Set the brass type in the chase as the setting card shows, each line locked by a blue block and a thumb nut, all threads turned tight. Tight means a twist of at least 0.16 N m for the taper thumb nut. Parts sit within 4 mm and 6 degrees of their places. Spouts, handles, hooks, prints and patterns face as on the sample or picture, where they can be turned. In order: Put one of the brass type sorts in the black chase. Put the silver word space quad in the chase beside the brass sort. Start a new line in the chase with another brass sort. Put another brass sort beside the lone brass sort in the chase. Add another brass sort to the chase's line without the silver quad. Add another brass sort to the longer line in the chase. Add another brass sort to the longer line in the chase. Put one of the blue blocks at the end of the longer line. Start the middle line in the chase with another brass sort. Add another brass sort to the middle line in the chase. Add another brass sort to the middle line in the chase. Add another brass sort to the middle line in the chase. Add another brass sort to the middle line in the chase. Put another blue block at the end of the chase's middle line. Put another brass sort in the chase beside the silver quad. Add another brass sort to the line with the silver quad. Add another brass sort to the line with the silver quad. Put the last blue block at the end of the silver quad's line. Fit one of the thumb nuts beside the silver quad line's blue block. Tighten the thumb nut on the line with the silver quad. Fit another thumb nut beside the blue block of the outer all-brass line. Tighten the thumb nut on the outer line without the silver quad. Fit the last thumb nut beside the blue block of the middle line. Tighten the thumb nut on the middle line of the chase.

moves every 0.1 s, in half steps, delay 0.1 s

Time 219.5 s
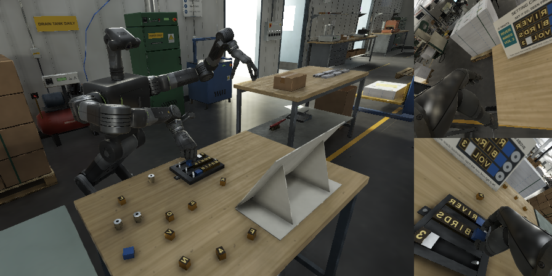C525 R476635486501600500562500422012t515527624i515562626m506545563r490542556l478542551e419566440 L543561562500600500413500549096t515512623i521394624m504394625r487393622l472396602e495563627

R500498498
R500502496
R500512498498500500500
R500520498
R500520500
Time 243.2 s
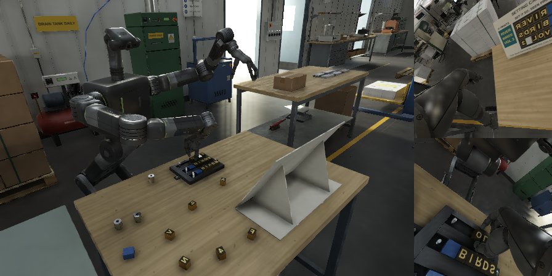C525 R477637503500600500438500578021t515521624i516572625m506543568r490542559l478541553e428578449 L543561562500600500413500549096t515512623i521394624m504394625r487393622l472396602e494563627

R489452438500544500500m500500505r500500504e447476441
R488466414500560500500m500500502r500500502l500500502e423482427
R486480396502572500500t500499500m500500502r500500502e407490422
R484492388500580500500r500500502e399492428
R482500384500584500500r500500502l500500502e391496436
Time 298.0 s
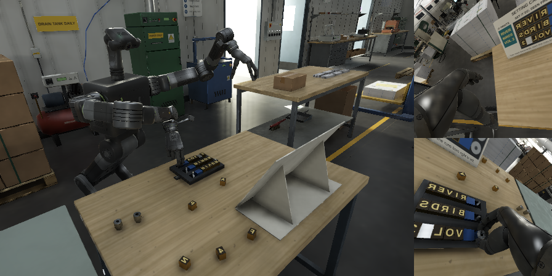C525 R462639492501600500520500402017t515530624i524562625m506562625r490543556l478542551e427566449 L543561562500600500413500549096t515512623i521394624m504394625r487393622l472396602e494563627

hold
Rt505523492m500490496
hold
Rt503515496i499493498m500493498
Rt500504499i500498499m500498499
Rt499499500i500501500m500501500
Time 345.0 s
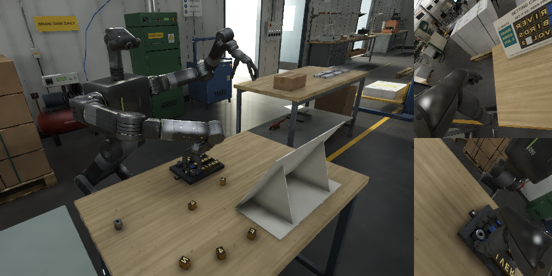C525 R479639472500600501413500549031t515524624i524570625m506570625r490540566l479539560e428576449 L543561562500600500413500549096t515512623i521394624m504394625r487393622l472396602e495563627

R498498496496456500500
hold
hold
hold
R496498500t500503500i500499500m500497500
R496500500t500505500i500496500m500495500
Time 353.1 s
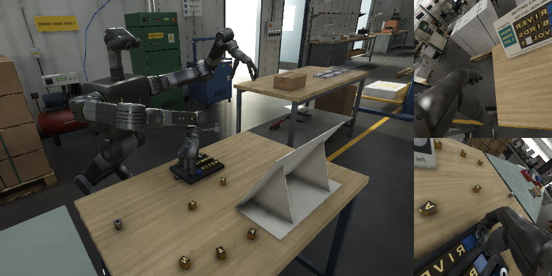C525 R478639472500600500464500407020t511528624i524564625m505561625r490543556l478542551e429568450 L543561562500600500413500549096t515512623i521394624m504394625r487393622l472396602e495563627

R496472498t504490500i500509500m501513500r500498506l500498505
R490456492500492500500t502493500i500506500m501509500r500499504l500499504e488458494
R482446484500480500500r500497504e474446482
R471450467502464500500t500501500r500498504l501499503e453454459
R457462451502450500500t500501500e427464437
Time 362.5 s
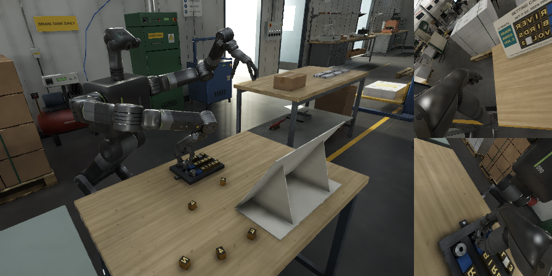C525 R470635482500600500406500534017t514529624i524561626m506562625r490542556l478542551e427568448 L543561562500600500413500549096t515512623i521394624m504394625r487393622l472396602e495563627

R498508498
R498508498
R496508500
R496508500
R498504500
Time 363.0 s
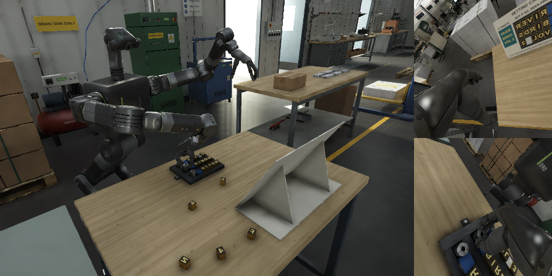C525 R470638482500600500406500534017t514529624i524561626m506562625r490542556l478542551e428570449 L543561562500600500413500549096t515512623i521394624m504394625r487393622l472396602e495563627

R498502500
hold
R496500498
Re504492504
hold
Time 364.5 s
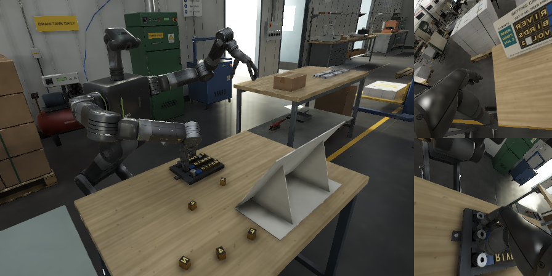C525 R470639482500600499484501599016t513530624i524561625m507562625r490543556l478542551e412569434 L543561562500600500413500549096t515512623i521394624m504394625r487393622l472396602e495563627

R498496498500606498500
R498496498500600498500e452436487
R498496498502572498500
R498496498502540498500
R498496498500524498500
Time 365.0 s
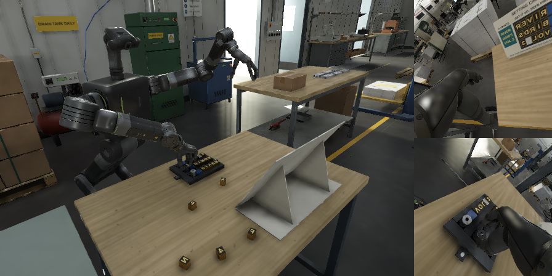C525 R470639482500600500561500579016t514530624i524561625m507562625r490543556l478542551e397557428 L543561562500600500413500549096t515512623i521394624m504394625r487393622l472396602e494563627

R498496498498520500500
R498496498498520500500
R498496500498520500500e514454524
R498496498500520500500
R498496498500520500500t505522492i497486495m499491496
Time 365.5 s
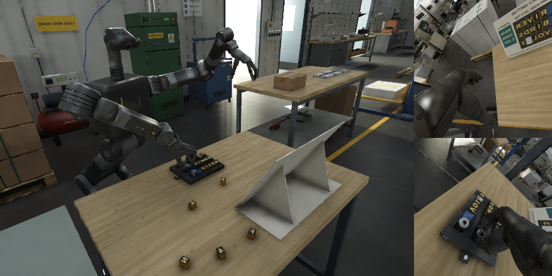C525 R470639482500600500576500565016t514530624i524561625m507562625r490543556l478542551e399547432 L543561562500600500413500549096t515512623i521394624m504394625r487393622l472396602e495563627

R498496498498520500500e521446538
R498498498498520500500e515462528
R498498498500520500500e504488508
R496496498500522500500e496504496
R496498500500524500500
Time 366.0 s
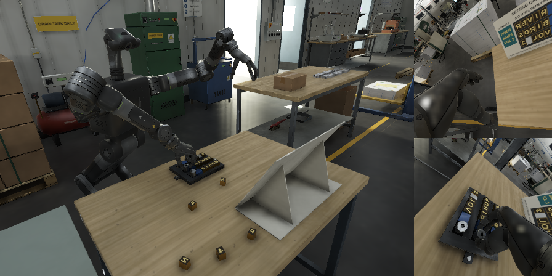C525 R470639482499600500586501551016t515530624i524562626m506562625r490543556l478542551e402538438 L543561562500600500413500549096t515512623i521394624m504394625r487393622l472396602e495563627

R498498500500526500500
R498496498500526500500
R498496498500524500500
R498496500500524500500
R498496498498524498500
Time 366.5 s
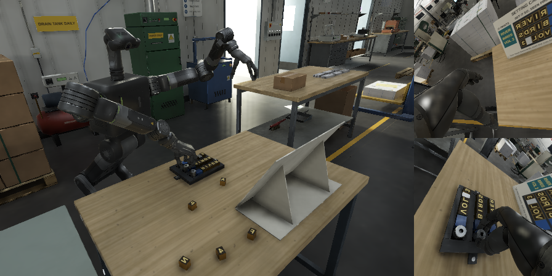C525 R470639482499600500596501527016t516530624i524562626m506562624r490543556l478542551e398548431 L543561562500600500413500549096t515512623i521394624m504394625r487393622l472396602e495563627

R498496498498524498500t503521493
R498498498500540500500
R498498498500572502500
R498496498500596500500e556522523
R498496500500606500500
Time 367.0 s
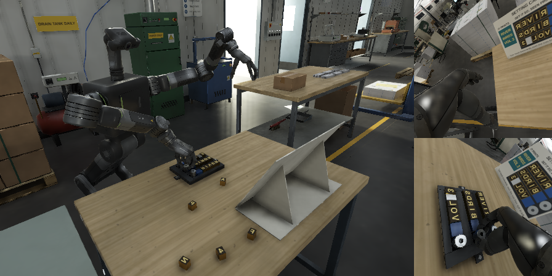C525 R470639482499600500599501485016t516530624i524561626m506562624r490543556l478542551e400555430 L543561562500600500413500549096t515512623i521394624m504394625r487393622l472396602e495563627

R498496500498608500500e583510552
R498496498498608500500e581510557
R498496498498608500500
R498496498498608500500e567512561
R498496498500602502500e553510553
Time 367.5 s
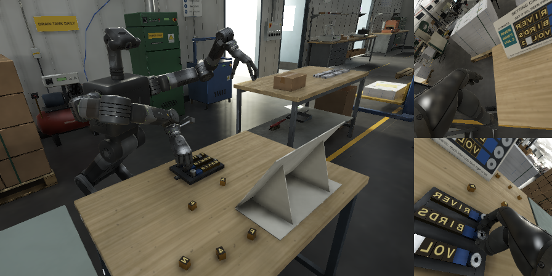C525 R471639482500600500541500409016t515529624i524561625m506561624r490543556l478542551e420559442 L543561562500600500413500549096t515512623i521394624m504394625r487393622l472396602e495563627

R498496498500586502500
R496496498500562500500
R496496500500530500500
Re504496506
hold
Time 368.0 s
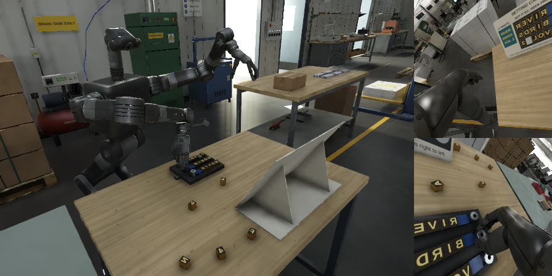C525 R471639482500600500487500401016t515530624i524561625m506561624r490543556l478542551e428563451 L543561562500600500413500549096t515512623i521394624m504394625r487393622l472396602e495563627

R498496500500500500500
Rt501513497i499492498m500496499
R498494498t500501500i500499500m500499500
Rt500499500i500501500m500501500
Rt500499500i499501500m500501500
R498498500500488500500t500499499i500502499m500502499
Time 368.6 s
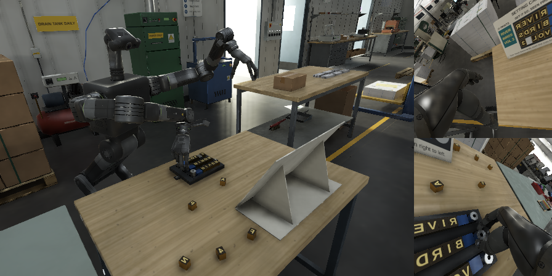C525 R471639482500600500487500401020t514527625i524562626m506563625r490543556l478542551e428562451 L543561562500600500413500549096t515512623i521394624m504394625r487393622l472396602e495563627

R498498500500460500500t500498499i500503499m500503499
R496498500500430500500t501495500i500507500m500507500r500499502l500499501e474476476
R496498498502406500500t501496500r500498506l501498505
R496500498502396500500t501499500m500503501r500499505l500498504e445472451
R496500500500392500500r500499503l501498506
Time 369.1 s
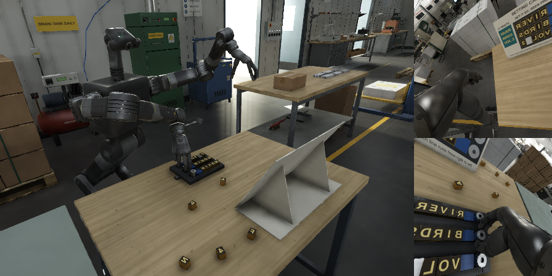C525 R471639482499600500542501409031t515523624i524569626m506570625r490541560l478540554e420557443 L543561562500600500413500549096t515512623i521394624m504394625r487393622l472396602e495563627

R498498500500390500500r500500502e423486441
R498498500502390500500r500500502l501500504e415490440
R498500500502390500500r500500502l500500502e419490451
R496498498502392498500r500500502e431480469
R498498498502406498500r500500502
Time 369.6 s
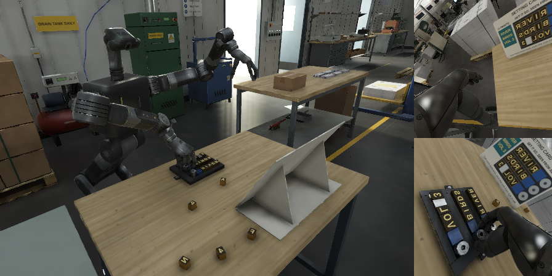C525 R470639482498600500598502478031t515524624i524570626m506569625r490541563l479539559e403554432 L543561562500600500413500549096t515512623i521394624m504394625r487393622l472396602e495563627

R498498498502438498500
R502494500500462498500r500499501
R498500500500472500500r500499501
R498498500500474500500
R496498500500474500500
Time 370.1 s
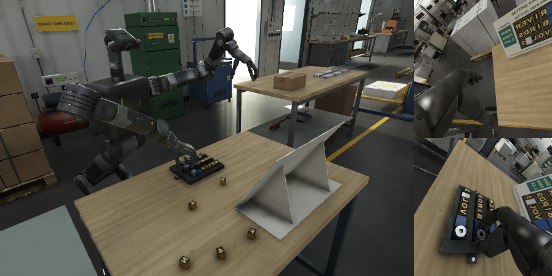C525 R470639482500600500594500534031t515524624i524570626m506570625r490540566l478539559e398546432 L543561562500600500413500549096t515512623i521394624m504394625r487393622l472396602e495563627

R496498500500474502500e525452536
R500498498500474500500
R504498498500470498500e492530480
R498502500500458500500
R494498498500448500500
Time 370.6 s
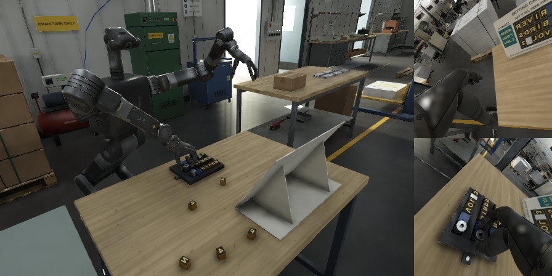C525 R471639482500600499583501556031t515524624i524570626m506570625r490540566l478539559e401541435 L543561562500600500413500549096t515512623i521394624m504394625r487393622l472396602e495563627

R494498496500444500500
R496498500500436500500e504570486
R498498502500418500500
R500498502500404500500e550554517
R498500502502396500500
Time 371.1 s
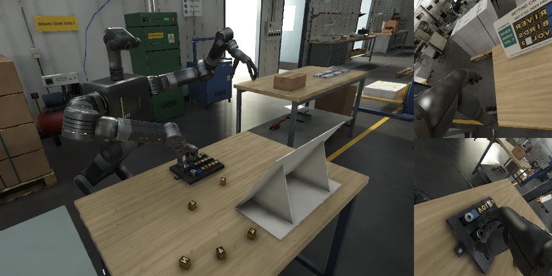C525 R470639482500600499538501592031t515524624i524570626m506570625r490540566l478539559e398565427 L543561562500600500413500549096t515512623i521394624m504394625r487393622l472396602e495563627

R498498500502390500500e577526545
R496498500500388500500
R498498500498390498500e583506564
R498500500498390500500
R498498498498388500500e567494567
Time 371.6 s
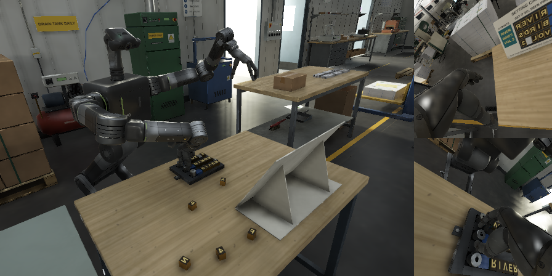C525 R471639482500600501444500583031t515524624i524570626m506570625r490540566l478539559e418573438 L543561562500600500413500549096t515512623i521394624m504394625r487393622l472396602e495563627

R496498498498388500500
R496498496496392498500e545488553
R498500498498406498500
R498498498498426500500
R498498498498460500500e510486516
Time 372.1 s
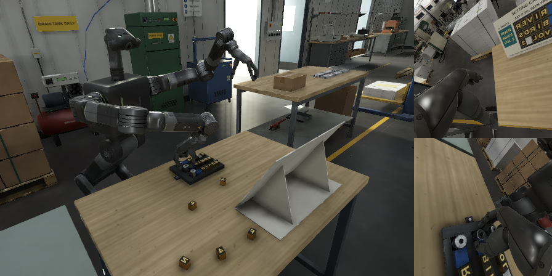C525 R471639482500600501400500500031t515524624i524570626m506570625r490540566l478539559e430571452 L543561562500600500413500549096t515512623i521394624m504394625r487393622l472396602e495563627

hold
R498498498
R498498500500500500500
hold
Rt500502501i500496500m500497500
Rt500504501i500494500m500495500
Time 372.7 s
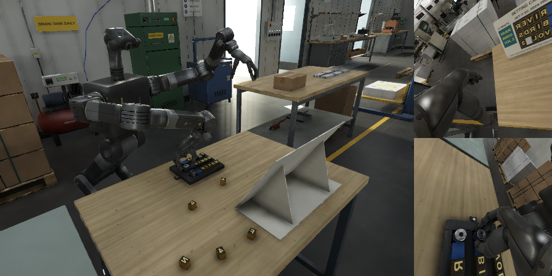C525 R471639482500600500402500482030t515524624i524570626m506569625r490540566l478539559e432569454 L543561562500600500413500549096t515512623i521394624m504394625r487393622l472396602e495563627

R496500500498500500500t500504500i500494500m500495500
Rt500506500i500494500m500495500
R498498500t500505500i500494500m500495500
Rt499500500i500499500m500497500
Rt501509497i499494498m500496498r500500499l500500499
Rt502518494i498490496m500492496r500500497l501500497
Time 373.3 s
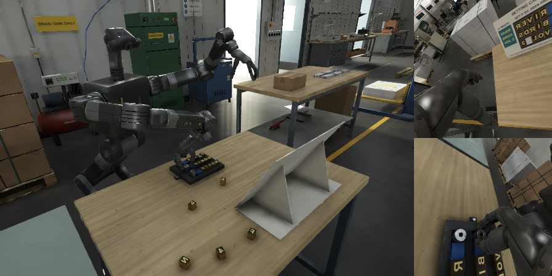C525 R471639482500600499402500482020t515528625i524563626m506563626r490540566l478539559e432569454 L543561562500600500413500549096t515512623i521394624m504394625r487393622l472396602e495563627

R498498500500506498500t502524492i498487496m499489495
R498496500500532498500t502522492r500500497l501501497
R496496500500562500500r500500497l501501497
R496498498502588500500i497488495r500500497e481514470
R496498500502602500500r500500497l500500498
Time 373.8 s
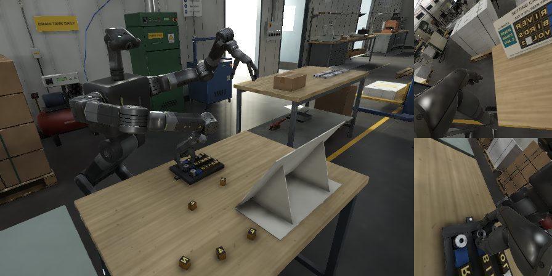C525 R471639482500600499401500514017t515530624i525561626m505562625r490540561l479540555e430571452 L543561562500600500413500549096t515512623i521394624m504394625r487393622l472396602e495563627

R498496500500608498500e453508445
R498496500500610500500r500501497l500500498
R498496500500610500500e433496439
R498496500500610500500
R498496500500610498500t502521493r499501499l500501499e419484443
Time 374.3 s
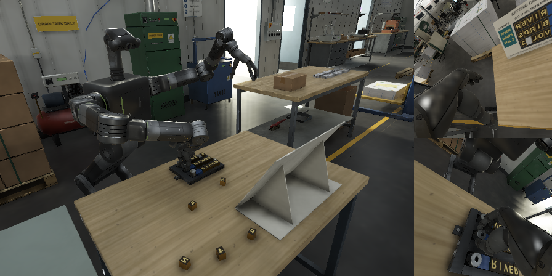C525 R470639482499600499468501595017t515530624i524562625m505562625r491541557l479540552e413572434 L543561562500600500413500549096t515512623i521394624m504394625r487393622l472396602e495563627

R498496500500610498500
R498496498500608498500e431464465
R500496498500602498500r500502499l500501499
R500496498500582498500
R500496500500562500500e490440506
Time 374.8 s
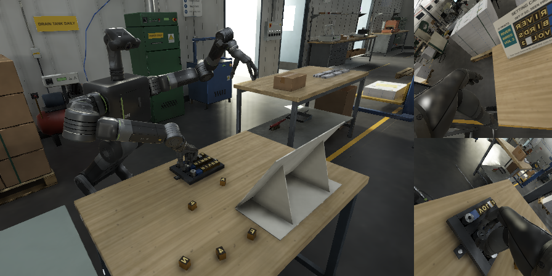C525 R470639482499600499552501586017t515530624i524562625m505562625r490542556l478541551e398564426 L543561562500600500413500549096t515512623i521394624m504394625r487393622l472396602e495563627

R500496500500552500500
R500496500500550498500e519406538
R500496498500544498500
R500496498500534500500e531420553
R498496498500528502500
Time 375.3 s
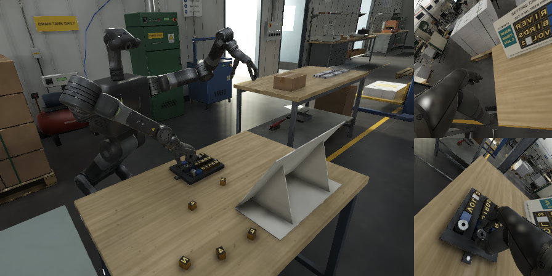C525 R470639482500600500584500555017t515530624i524562625m505562625r490543556l478542551e400543434 L543561562500600500413500549096t515512623i521394624m504394625r487393622l472396602e495563627

R498496500500526502500
R498496500500526500500
R498496498500526498500
R498496498500524498500
R498496498500524500500
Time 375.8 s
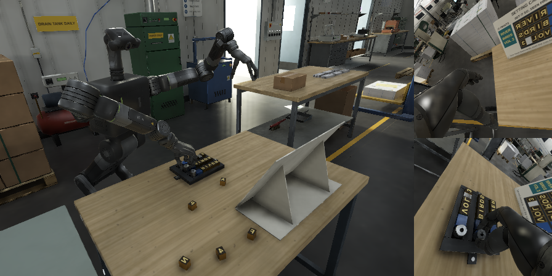C525 R470639482499600500594500533017t515530624i524562625m505562625r490543556l478542551e399545432 L543561562500600500413500549096t515512623i521394624m504394625r487393622l472396602e495563627

R498496498500526500500
R498496498500548500500e508526496
R498496498500580500500
R498496498500600500500
R498496498500610500500e575514541
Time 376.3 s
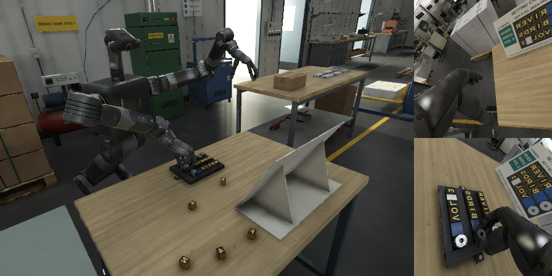C525 R470639482499600501599501485017t515530624i524562625m505562625r490543556l478542551e400553430 L543561562500600500413500549096t515512623i521394624m504394625r487393622l472396602e495564627

R498496498498592500500
R498496500498562500500
R498496498498544500500
R498496498500538500500
R496496498500536500500
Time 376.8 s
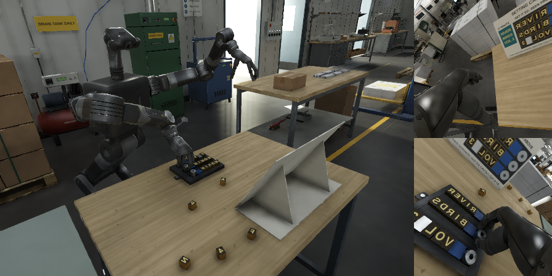C525 R471639482500600500569500427017t515530624i524561625m505562625r490543556l478542551e415557439 L543561562500600500413500549096t515512623i521394624m504394625r487393622l472396602e495563627

R496496498500536500500e524502520
R498496498500554500500
R498496498500584500500e547504547
R498496498498592500500
R496496498498582500500e537514541
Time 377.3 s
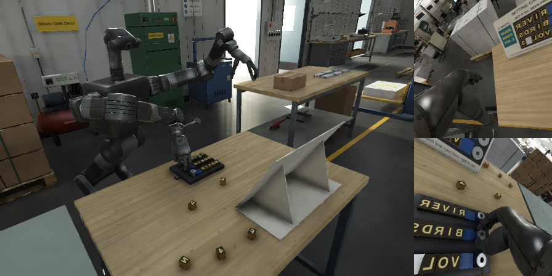C525 R471639482501600501520501402017t515530624i524561625m505562625r490543556l478542551e424559446 L543561562500600500413500549096t515512623i521394624m504394625r487393622l472396602e495563627

R496496500500556500500
R496496500500524500500
hold
R496496500500500500500
Rt501521493i498489496
